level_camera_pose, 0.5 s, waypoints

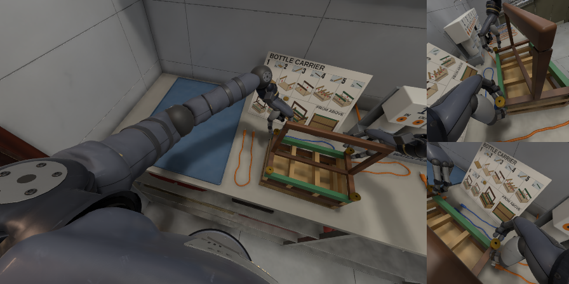R 503 507 316, -27 96 1, 6 1 100, 29, tips 14 24 125, 24 70 126, 7 68 125, -10 41 57, -22 41 52. L 251 506 410, -4 96 -27, -99 -1 10, 28, tips 15 -25 124, 24 -69 126, 6 -68 126, -10 -42 56, -22 -42 51. Base. Head 25 55. Camera 644, 0 82 57, 100 0 0
R626627329473596501506501600029t500500500i500500500m500500500r500500500l500500500 L563627352496596473401499510028t500500500i500500500m500500500r500500500l500500500 B500500500 E500500

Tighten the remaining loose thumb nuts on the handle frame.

R626627330481596480429501571031t501499500i499500500m500502500r500499506l501498507 L563626352518596479425500434030m500499500r500502509l500502506 E501499
